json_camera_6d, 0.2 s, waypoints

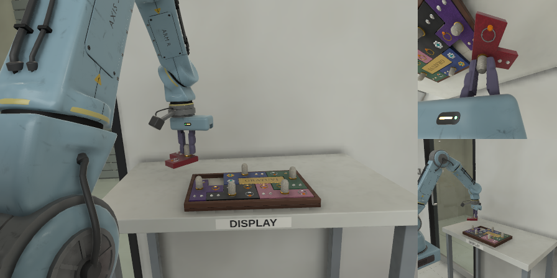R -63 25 654, 6 97 23, -93 -3 37, 16. Camera 284, -6 -97 -23
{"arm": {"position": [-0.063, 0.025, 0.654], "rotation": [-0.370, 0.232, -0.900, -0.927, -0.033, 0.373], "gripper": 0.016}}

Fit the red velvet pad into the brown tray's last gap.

{"arm": {"position": [-0.022, 0.025, 0.667], "rotation": [-0.013, 0.227, -0.974, -0.998, 0.053, 0.026], "gripper": 0.006}}
